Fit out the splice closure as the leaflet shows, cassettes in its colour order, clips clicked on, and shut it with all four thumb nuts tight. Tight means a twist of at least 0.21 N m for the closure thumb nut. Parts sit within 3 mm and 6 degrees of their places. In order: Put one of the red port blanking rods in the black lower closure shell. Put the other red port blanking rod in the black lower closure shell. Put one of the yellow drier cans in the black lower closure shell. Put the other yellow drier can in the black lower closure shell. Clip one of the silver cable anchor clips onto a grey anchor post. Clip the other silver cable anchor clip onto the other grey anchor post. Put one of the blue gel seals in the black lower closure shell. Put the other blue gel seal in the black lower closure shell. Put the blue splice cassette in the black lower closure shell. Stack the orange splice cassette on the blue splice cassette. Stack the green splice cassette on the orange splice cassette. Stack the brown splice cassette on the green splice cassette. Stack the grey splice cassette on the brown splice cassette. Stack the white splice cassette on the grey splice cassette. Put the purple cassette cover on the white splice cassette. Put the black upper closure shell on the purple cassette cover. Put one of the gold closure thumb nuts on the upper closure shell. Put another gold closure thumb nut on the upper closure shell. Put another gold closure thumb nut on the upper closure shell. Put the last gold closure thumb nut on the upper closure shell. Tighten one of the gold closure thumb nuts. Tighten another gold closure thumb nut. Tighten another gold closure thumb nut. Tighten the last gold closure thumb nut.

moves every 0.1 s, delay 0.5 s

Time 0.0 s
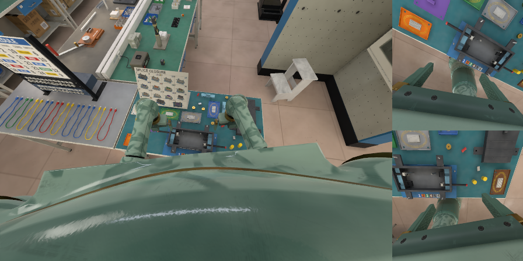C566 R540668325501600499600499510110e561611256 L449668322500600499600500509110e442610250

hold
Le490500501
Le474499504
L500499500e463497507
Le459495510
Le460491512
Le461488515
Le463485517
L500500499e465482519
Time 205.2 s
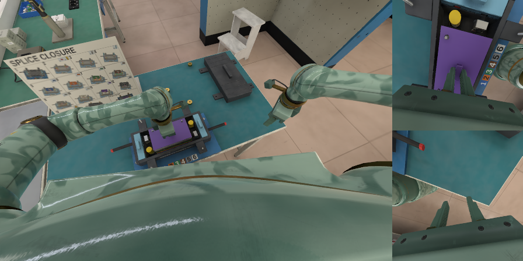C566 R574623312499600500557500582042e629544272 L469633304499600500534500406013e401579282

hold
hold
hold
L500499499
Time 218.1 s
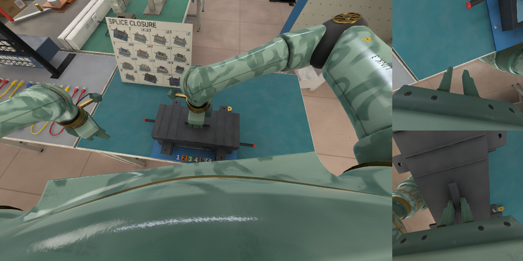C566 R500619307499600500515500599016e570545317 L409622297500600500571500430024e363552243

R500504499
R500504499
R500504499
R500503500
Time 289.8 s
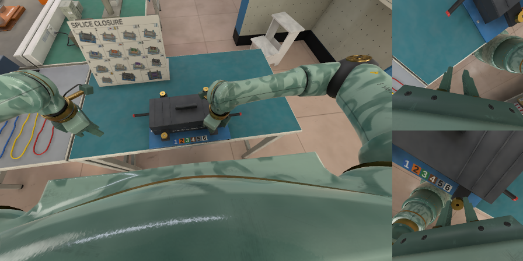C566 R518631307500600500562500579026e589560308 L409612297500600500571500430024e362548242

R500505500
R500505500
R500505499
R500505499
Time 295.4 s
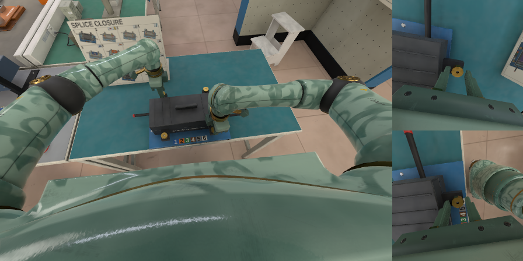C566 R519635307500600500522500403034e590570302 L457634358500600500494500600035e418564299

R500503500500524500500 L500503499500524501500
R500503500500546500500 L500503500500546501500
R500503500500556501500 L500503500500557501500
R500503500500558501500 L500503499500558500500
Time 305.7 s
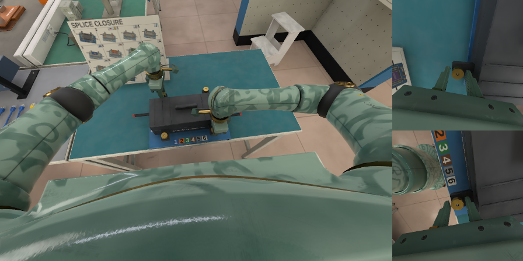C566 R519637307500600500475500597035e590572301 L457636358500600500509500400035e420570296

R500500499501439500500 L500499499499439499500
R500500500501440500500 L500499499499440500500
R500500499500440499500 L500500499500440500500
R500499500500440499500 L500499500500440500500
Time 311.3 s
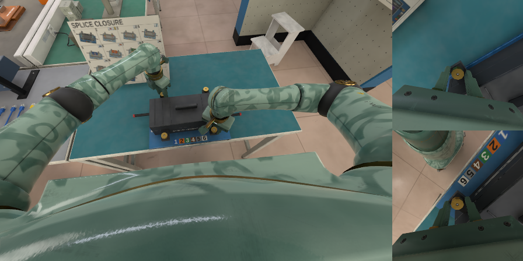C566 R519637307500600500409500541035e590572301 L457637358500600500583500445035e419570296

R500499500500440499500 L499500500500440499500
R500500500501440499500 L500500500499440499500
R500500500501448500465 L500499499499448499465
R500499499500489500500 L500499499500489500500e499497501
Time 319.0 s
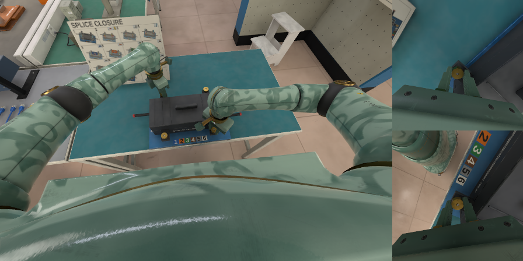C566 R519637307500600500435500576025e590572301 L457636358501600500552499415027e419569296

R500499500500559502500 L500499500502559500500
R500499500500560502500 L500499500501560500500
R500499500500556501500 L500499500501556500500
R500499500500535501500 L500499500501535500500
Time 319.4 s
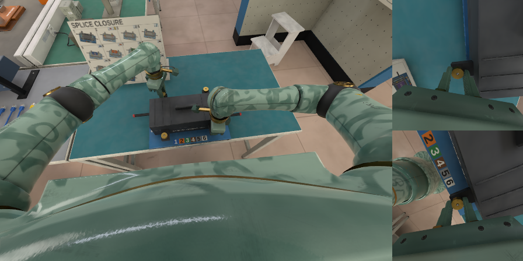C566 R519637307501600500517500599025e590573301 L457636358501600499467500406027e420570296

R500499500500513501500 L500499500501513500500
hold
hold
hold
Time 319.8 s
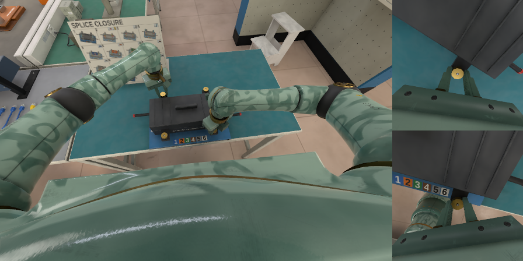C566 R519637307500600500586500550025e590573300 L457636358500600500407500465027e420570296

hold
L500500500
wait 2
R500499500500507501500 L500500500500507500500
R500499500500513501500 L500500500500514500500
R500499500500516501500 L500500500500516500500
R500499500500516501500 L500500500500516500500
R500499500500517501500 L500500500500516500500
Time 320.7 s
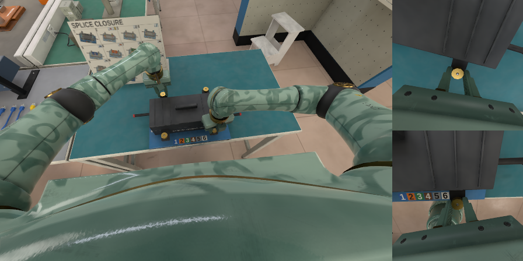C566 R519637307501600500595499531025e590573301 L457637358500600500401500485027e420571296

R500499500500517501500 L500500500500516500500e498497501
R500499500500517501500 L500500500500516500500
R500499500500516501500 L500500500501516500500
R500499500500513501500 L500500500501512500500
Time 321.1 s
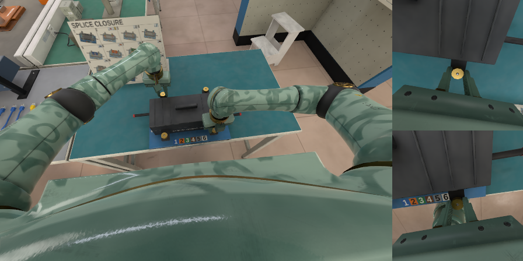C566 R519637307501600500599499517025e590573301 L457637358500600500400500500027e420571296

R500500500500499500500 L500500499500499500500
hold
hold
hold
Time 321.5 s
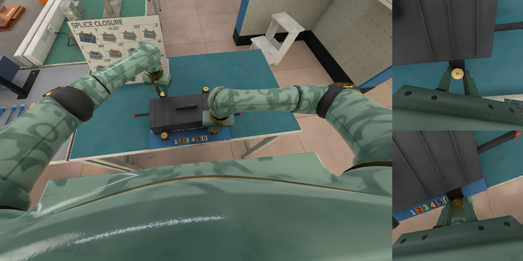C566 R519637307500600500600500496025e590573301 L457636358500600500402500521027e420570297

hold
R500500499500498500510 L500500500500505500500
L500500499500511500500
L500499499500514500500
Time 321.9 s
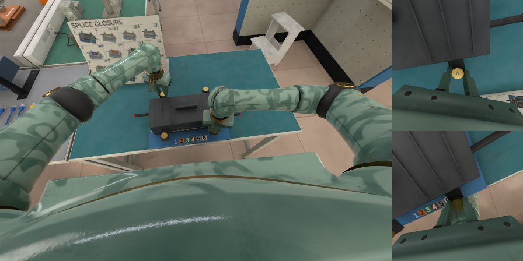C566 R519637307500600500599500488025e590573300 L457636358500600501404500529027e419570296

L500499500500514500500
L500499500500514500500
L500499500500515500500
L500499500500514500500
L500500500500514500500
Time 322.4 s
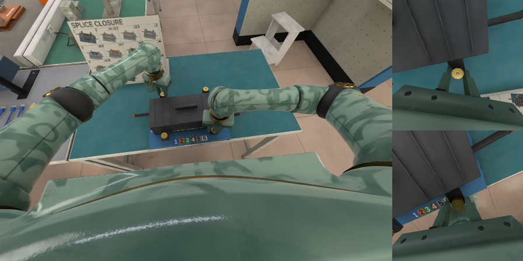C566 R519637307500600500599500489035e590573300 L457636358500600500406500535027e419570296

L500500499500514500500
L500499499500514500500
L500499499500511500500
L500499499500508500500
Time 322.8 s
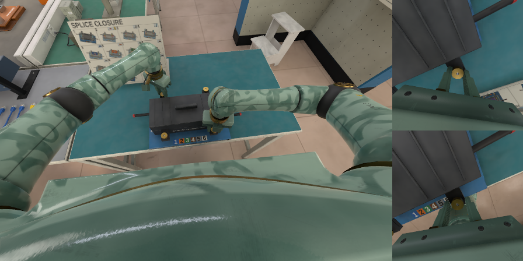C566 R519637307500600500599500490035e590573300 L457636358500600500416500554026e420570296

L500499500500506500500
L500499500500506500500
L500499500500506500500
L500499500500506500500
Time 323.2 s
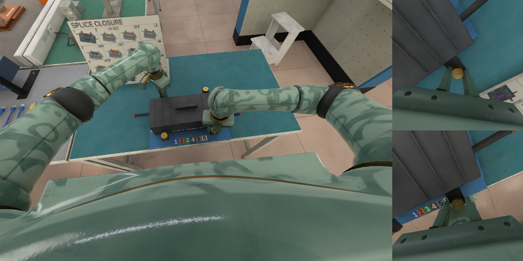C566 R519637307500600500599500490035e590573300 L457636358500600500428500569025e420570296

hold
hold
L500499499500502500511
hold
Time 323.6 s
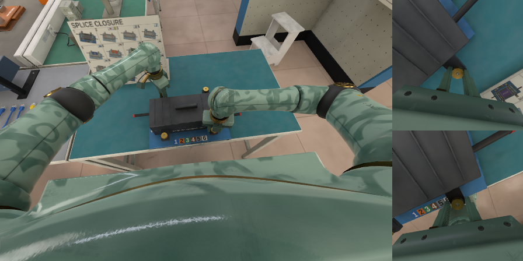C566 R519637307500600500599500490035e590573300 L457636358501600500434501575025e420570296

hold
L500500500
R500498500 L500499500
R500489500 L500490500
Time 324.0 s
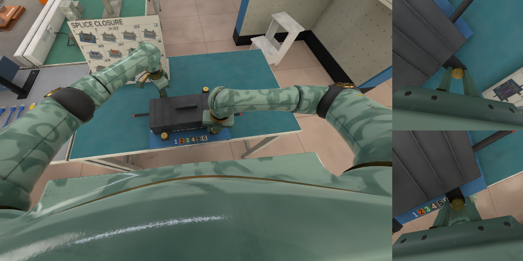C566 R519637307500600500599500490035e590573300 L457636358501600500437501578025e420570296

R500479500500499500500 L500480499501499500500
R500469500500494500500 L500471498500494500500
R500464503500486500500 L500466496500486500500
R499465510500471499500 L501467491500471500500
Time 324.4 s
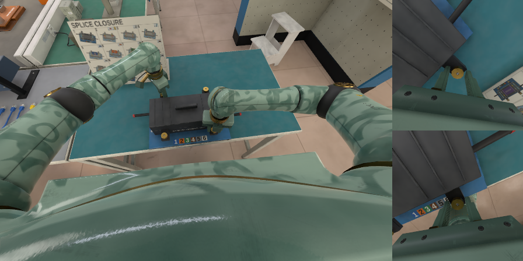C566 R519637307500600500599500490035e590573300 L457636358500600500438501579036e420570296

R498472517500457499503 L501473485499458500500
R496481523500450499500e495495505 L502482480499451500500e482487499
R496489526500449499500e493503502 L503488478499450499500
R497495526500449499500 L503494477499450499500
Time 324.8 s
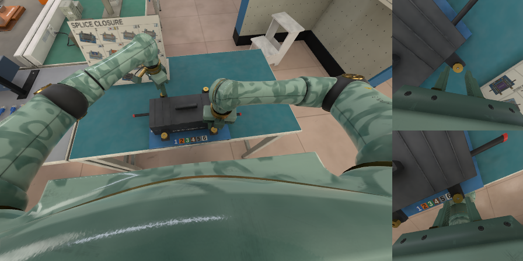C566 R519629307500600500600500493035e591568303 L457629357500600500436500576036e417568297

R497498526501449500500 L503497477499450499500
R497499525501449500500 L503500477499450500500
R497499524501449499500 L502500477499450500500
R497500524501450499500e488510500 L502500478499450499500
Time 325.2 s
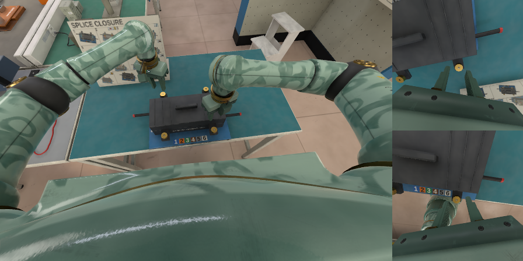C566 R518617316500600500583500555038e590562306 L457617351500600501403500523036e410562297

R497500524501449500500e488511499 L502500479499450499500
R497500523501449500500e488510500 L503500479499451500500
R497499523502449500500e487508501 L503499479499451500500
R497499523501449500500e486507501 L502500479499450499500
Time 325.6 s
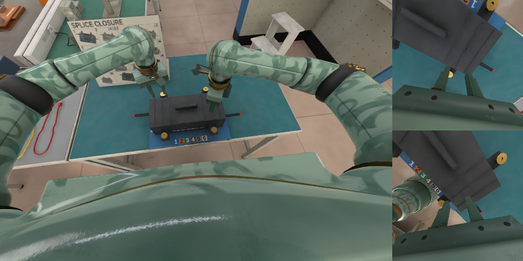C566 R517616327500600499523501597038e587564307 L458616342500600501412501453036e403559295

R497499524501449499500e484506501 L502500480499450499500
R497500524501449499500 L502500480499451500500
R497500525501449500500 L502500480499451500500
R497500525502450500500 L503500480500451499500
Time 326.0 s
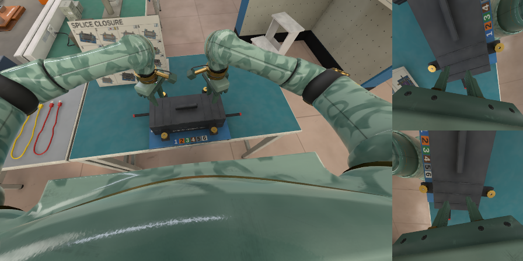C566 R516616336500600499459501591038e581568307 L459616334500600501457501410036e399556294

R496502526502449500500 L503500479500450499500
R496507526501449500500 L502499478499450500500
R497512525501450500500 L502500478499451500500
R498519520502454500500 L502501478499451499500
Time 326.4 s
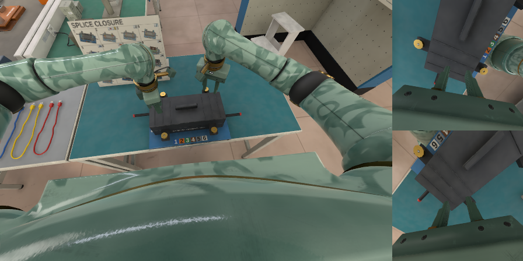C566 R515616347501600499405501530038e574570308 L460616324499600501537501407036e396553293

R498524514502460500500 L503503477500451499500
R498523507501473500500 L503508477500451500500
R499518503501486500500 L503513478499451500500e500507499
R500510501 L502519483499453499500
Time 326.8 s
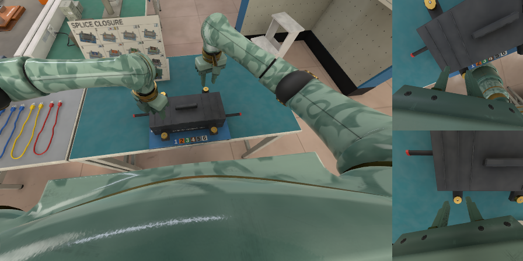C566 R513619359500600499410500457038e566571309 L461616315499600501590501456036e394549292

R500503500501499500500 L501522488500458499500
R500500500 L501521493500472500500
L501517497500486500500
L500510499500494500500
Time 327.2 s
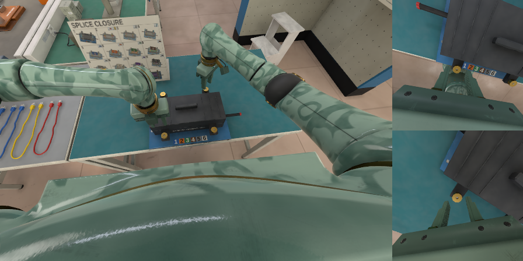C566 R512628364500600499441499419038e559572309 L462619306499600501596500526036e393547292

hold
L500500500
hold
hold
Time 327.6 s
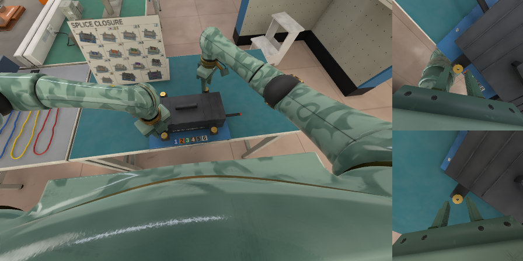C566 R513629364500600500443500418038e558573308 L463627302500600500571500570036e394552291

hold
R500505500500500500497 L501505499
R500511500 L503510498
R499514500 L504513498
R499514500501500501500 L503513499
R500511500 L501510500
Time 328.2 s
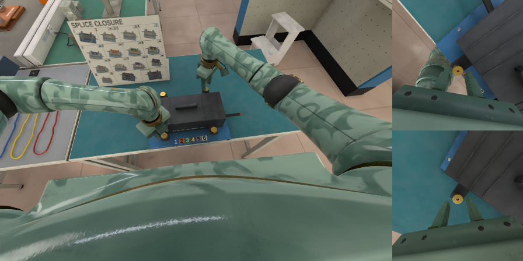C566 R512629364500600500443500418038e558573308 L462629302500600500569500572036e394554291

R500508500500500500465 L500507500500500499464
hold
R500503500500500500500
L500501500
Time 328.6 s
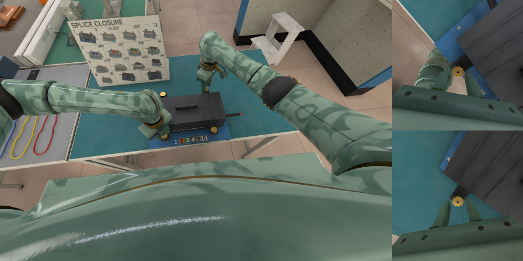C566 R512633364500600500443500418035e557574308 L463633301500600500569500572036e395556291

R500503500500504500500 L500501500500504500500
R500503500500524500500 L500501500500524500500
R500503500500545501500 L500501500500546500500
R500503500500556501500 L500501500500556500500
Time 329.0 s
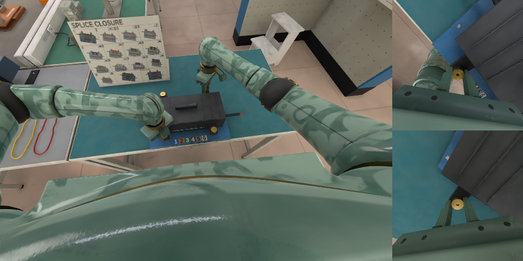C566 R512636364500600500443500418027e556575308 L464636302500600500569500572026e395558291

R500503500499559501500 L501501499501558500500
R500503500499559501500 L501501499501559500500
R500503500499558501500 L500501499500559500500
R500503500499559501500 L500501499500559501500
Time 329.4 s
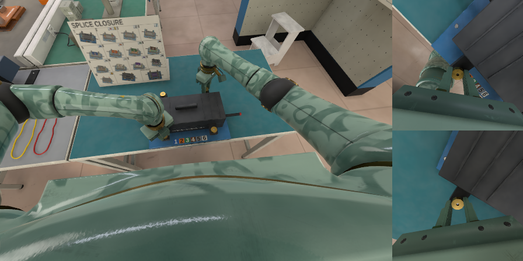C566 R512636364500600500432500427027e556575308 L464636301500600500579500562025e396558291

R500503500499559501500 L500501499500559501500
R500503500499559501500 L500501500500559500500
R500503500500560501500 L501501500501559500500
R500503500500559501500 L501501500501558500500
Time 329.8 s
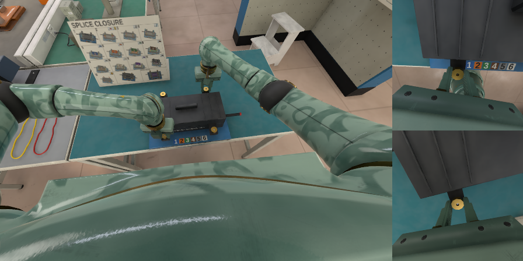C566 R512636364500600501400500501027e556576307 L464636301500600500599500483025e396558291

R500503500499559501500 L501501499501559500500
R500503500499559501500 L501501499501559500500
R500503500499559501500 L501501499501560500500
R500503499499559501500 L501500499501559500500
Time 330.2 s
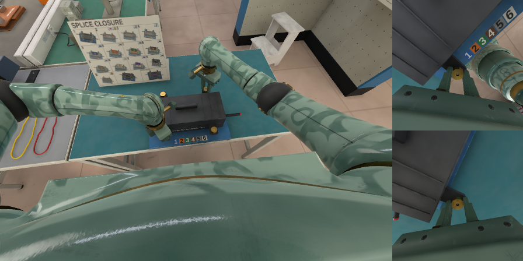C566 R512636364500600500435500576027e554578306 L464636301500600500551500414025e396557291

R500503499499559501500 L501500499501559500500
R500503499499559500500 L501500499501559500500
R500503499499559501500 L501500499501559500500
R500503499499559501500 L501500499501558500500
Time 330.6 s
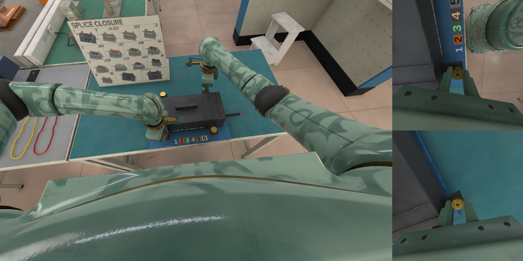C566 R512636364500600500516500599027e553579305 L464636301500600500469500405025e396557292

R500503499499559501500 L501500499500559500500
R500503499499559501500 L500500499500560500500
R500503499499559501500 L500500499500559500500
R500503499499559501500e496503497 L500500499500558500500
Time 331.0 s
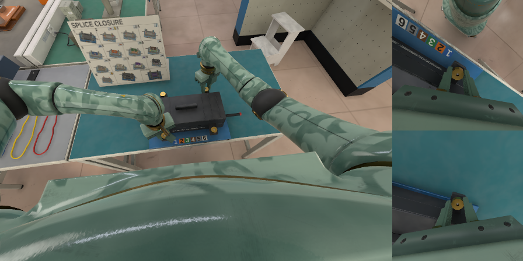C566 R512636364500600501585500552027e551581303 L464636301500600500408500462025e396556292

R500503499500559501500 L501500499500559500500
R501503499500559501500 L501500499501558500500
R501503499499555501500 L501500499501554500500
R500503499499535501500 L500500499500534500500
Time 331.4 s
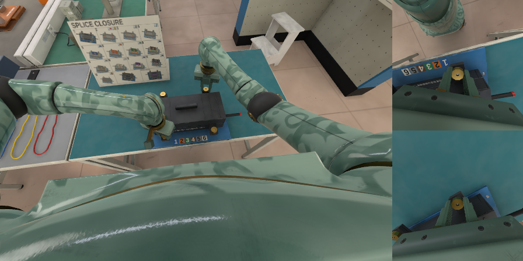C566 R512636364500600501595500470027e548582302 L464636301500600500411500545025e397556292

R500503499500514500500 L500500499500514500500
hold
hold
R500500500
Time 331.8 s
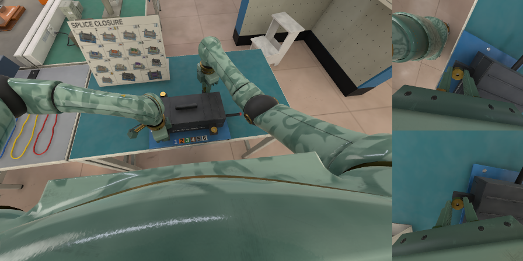C566 R512636364500600501539500408027e546584300 L464636301500600500476500597025e397555292

hold
hold
hold
hold
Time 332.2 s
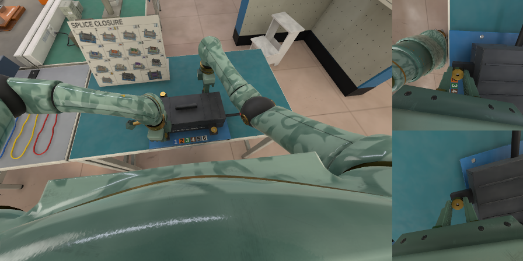C566 R512636364500600500509500400027e544584299 L464636301500600500507500600025e397555292

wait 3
R500500500500496500510 L500500499500495500510
R500501499500475500508 L500500499500475500500
R500502499501453500500 L500500500500453500500
R500501500501442500500 L501500500500441500500
R501500500501439500500 L501499500500439500500
R501500499500440500500 L500499500500440500500
R500500499500440500500 L500500500500439500500
R500499500501440499500 L500500500500440500500
